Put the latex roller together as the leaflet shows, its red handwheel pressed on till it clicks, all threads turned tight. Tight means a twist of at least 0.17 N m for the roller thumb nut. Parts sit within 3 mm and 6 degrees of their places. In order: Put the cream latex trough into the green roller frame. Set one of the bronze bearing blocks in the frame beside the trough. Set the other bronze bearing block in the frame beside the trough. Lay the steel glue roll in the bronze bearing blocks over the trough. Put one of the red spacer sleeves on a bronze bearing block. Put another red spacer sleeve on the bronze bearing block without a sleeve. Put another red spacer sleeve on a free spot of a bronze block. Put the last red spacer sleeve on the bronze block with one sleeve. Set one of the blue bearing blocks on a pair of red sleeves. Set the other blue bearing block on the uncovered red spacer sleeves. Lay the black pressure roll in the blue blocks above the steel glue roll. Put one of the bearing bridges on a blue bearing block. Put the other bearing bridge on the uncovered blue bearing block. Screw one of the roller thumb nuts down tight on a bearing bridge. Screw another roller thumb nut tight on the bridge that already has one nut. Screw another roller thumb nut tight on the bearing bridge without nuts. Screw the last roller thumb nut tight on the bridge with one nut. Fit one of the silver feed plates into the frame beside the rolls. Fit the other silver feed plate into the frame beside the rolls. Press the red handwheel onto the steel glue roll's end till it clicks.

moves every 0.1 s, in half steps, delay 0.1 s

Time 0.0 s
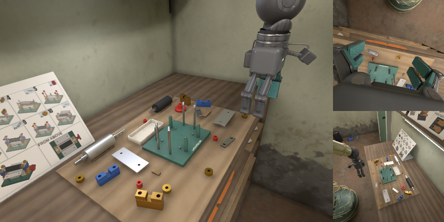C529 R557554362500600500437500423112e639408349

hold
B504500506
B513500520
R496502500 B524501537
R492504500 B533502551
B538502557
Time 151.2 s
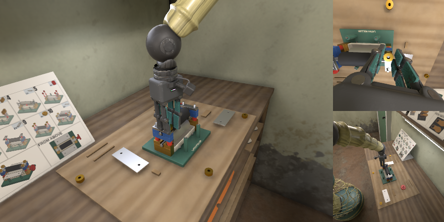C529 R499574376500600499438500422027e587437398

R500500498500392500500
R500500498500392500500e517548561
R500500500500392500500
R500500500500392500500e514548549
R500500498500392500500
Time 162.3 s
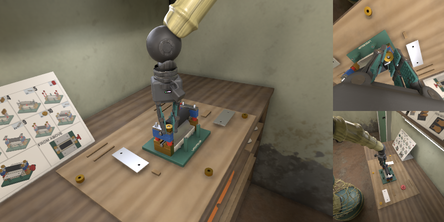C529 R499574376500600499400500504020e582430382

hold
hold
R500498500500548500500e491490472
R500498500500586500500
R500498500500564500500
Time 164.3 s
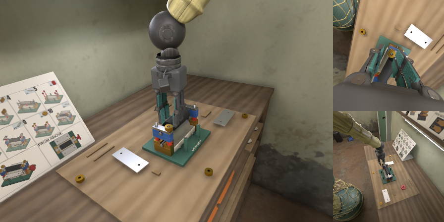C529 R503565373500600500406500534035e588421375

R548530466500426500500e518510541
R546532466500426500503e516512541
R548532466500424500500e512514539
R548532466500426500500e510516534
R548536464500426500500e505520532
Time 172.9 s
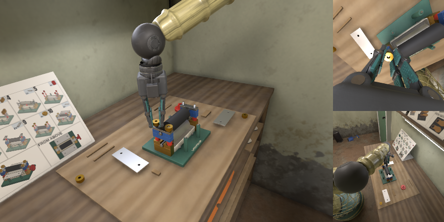C529 R489573382500600499599499487020e591465423

R500504500502608500500
R500504500500610498500e487462469
R500504500500610498500
R500504500502610500500e486460461
R500504500502610498500
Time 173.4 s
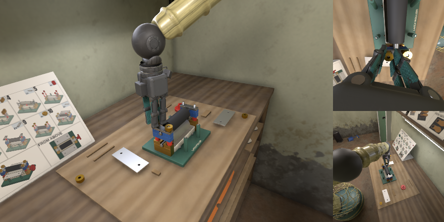C529 R489573382500600499540499408020e588455414

R500504500500612498500e482460455
R500504500502612500500
R500504500502612500500e480458445
R500504500500610498500
R500504500500610498500
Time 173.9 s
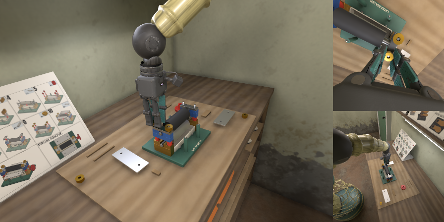C529 R489573382500600499441499420020e584443401

R500504500502612498500e473460431
R500504500502610498500
R500504500500610498500
R500504500502610498500e471470421
R500504500502612498500
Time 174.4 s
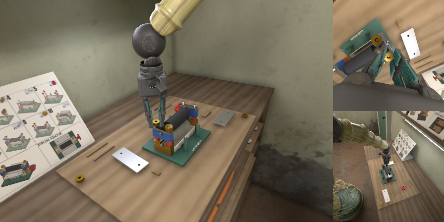C529 R489573382500600499401500511020e578434382

R502504500502610498500
R500504500502582498500e475486439
R500504500502536498500
R502504500500508500500
hold
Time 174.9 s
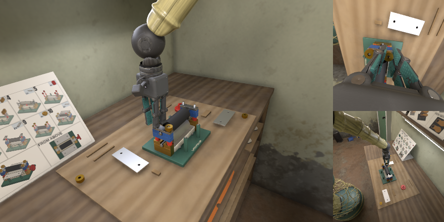C529 R489573382500600500430500572020e573430370

R500504500500500500510
R500500500500500498507
R500492500
R500488498500470500500
R500492498500424502500
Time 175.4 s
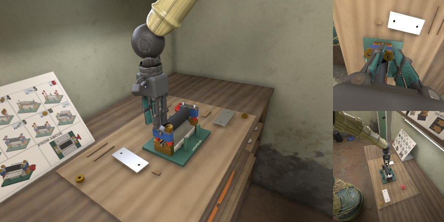C529 R489572383501600500429501570027e574430372

R502498500500398500500e527520573
R500502502500390500500
R498502500500390500500
R500498498500390500500e525534575
R500498498500390500500
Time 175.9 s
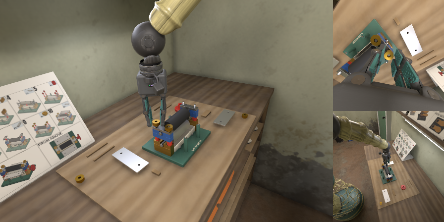C529 R489572382501600500402501481027e581437391

R500502500498390500500e523542571
R500500500498390500500
R500500500500390500500e521546561
R500500498500390500500
R500502498500390500500e516546551
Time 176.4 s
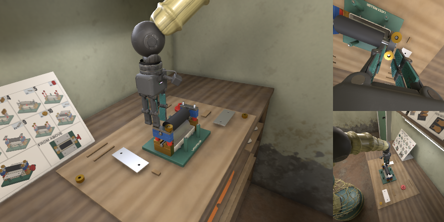C529 R489572382501600500468500405027e587449408

R500500500500390500500
R500500500500390500500e514544545
R500500498500392500500
R500500498498392500500e510540534
R500500498498392500500
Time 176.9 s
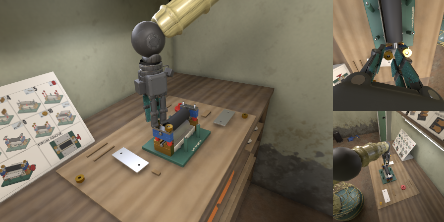C529 R489572382501600500566500425027e590460419

R500500500500394500500e509538528
R500500500500394500500
R500500498500396500500e505536522
R498500498500396500500
R500502500500394500500e505532518
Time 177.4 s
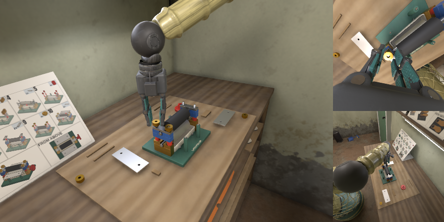C529 R489572382501600500599499515027e591469426

R500500500500396500500
R502500500500396500500e505528516
R500500498498408500500
R500508498500448500500
R500512498
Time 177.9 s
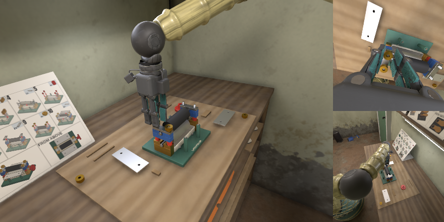C529 R489572382501600500549500587027e592476429

R500508498
hold
hold
R500498500500500500483
hold
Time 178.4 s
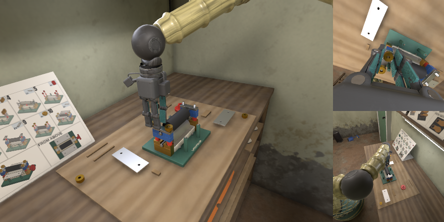C529 R489573382501600500546499589026e592476429

hold
R500500500
R500500500500514500500
R500500500500552500500e500494498
R500500500500588500500
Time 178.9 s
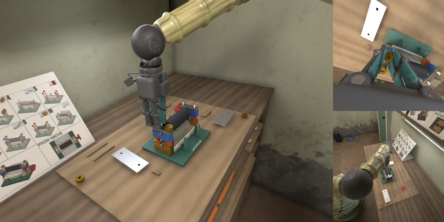C529 R489573382501600500561499579020e592475429

R500500500500604500500e495476486
R500500500500604500500
R500500500500604500500e495470482
R500500500500606500500e495470482
R500500500500604500500
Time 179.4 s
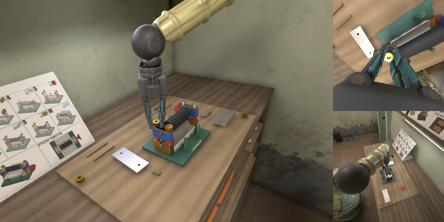C529 R489574382501600499600499492020e591468424

R500500500502604500500e493466478
R500500500502604500500
R500500500500606500500e491464472
R500500500500606498500
R500500500500610498500e488460463
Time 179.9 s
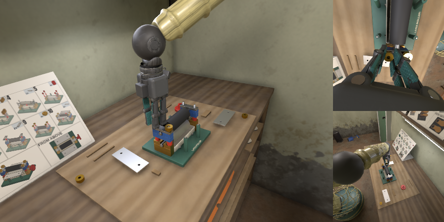C529 R489574382500600499556499417020e589460419

R500500500502610498500e488460461
R500500500502610498500
R500500500500610498500e484456453
R500500500500610500500
R500500500502610498500e480456443
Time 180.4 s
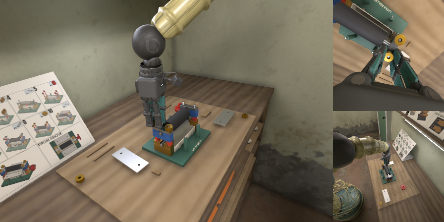C529 R489574382500600499447499415020e585446405

R500500500502610498500
R500500500502608500500e479460435
R500500500502610500500
R500500500502610498500e475464427
R500500500502610498500
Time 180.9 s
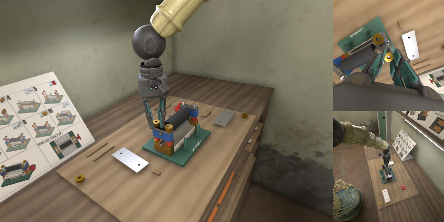C529 R489574382500600499400500503020e579436388

R500500500502610498500
R502500500502608498500e471476421
R500500500502576498500
R502498500502532498500
hold
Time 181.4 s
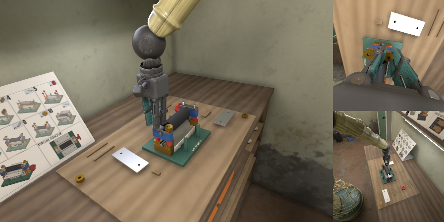C529 R489574382500600500430500571020e574431372

hold
R500492500500500498510
R500486500500492498507
R502486498500452500500
R502496498500410500500e523516563
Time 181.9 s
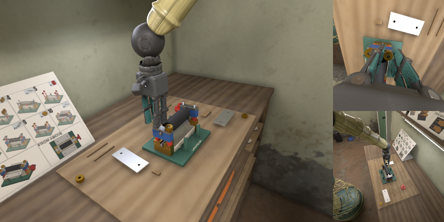C529 R489572382500600500420500561027e576431375

R500502500500392500500
R498502502500390500500e527532579
R500498498500390500500
R500498498500392500500
R500500500500390500500e521542571
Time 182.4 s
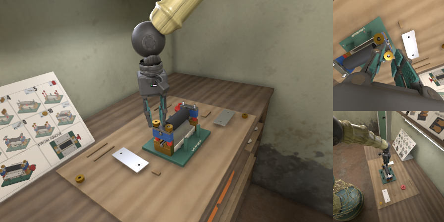C529 R489572382500600500407500462027e582439394

R498500500498390500500
R500502502498390500500e519546563
R500500500500390500500e518544555
R500500498500392500500
R500500498500390500500e514544547
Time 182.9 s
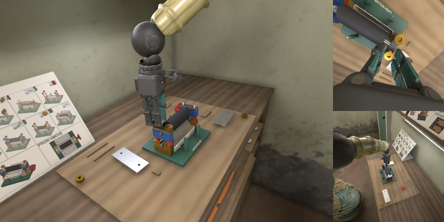C529 R489572382501600500486500401027e587451411

R500500500500390500500
R500500500500390500500e512544539
R500500498500394500500
R500502498500394500500e509540530
R500500498500396500500
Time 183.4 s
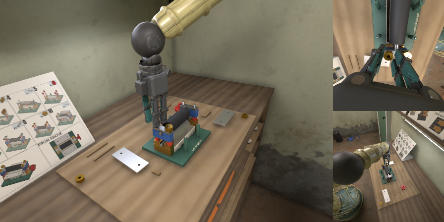C529 R489572382501600500578500437027e590462421

R500500500498396500500e509536526
R500500498498396500500
R500500500500396500500e507534522
R500500498500396500500
R500500500500396500500e505530518
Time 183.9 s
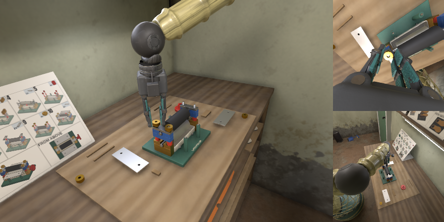C529 R489572382501600500595499531027e592471427

R500500500500394500500
R500500498500394500500e505528514
R500504498500420500500
R500510498500462500500
R498510500
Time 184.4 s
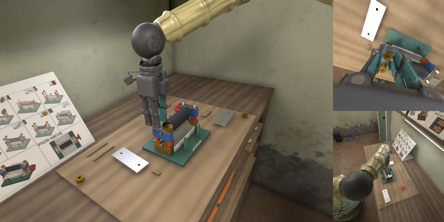C529 R489573382501600500547499588027e592477430

hold
hold
R500498498500500500483
hold
R500500500
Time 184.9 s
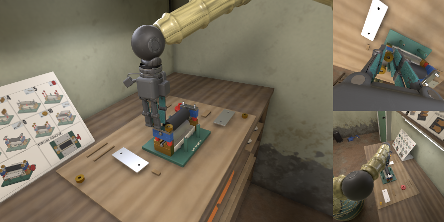C529 R489574382501600500546499589022e592477430

hold
R500500500500508500500
R500500500500546500500e500492498
R500500500500584500500
R500500500500602500500e499476488
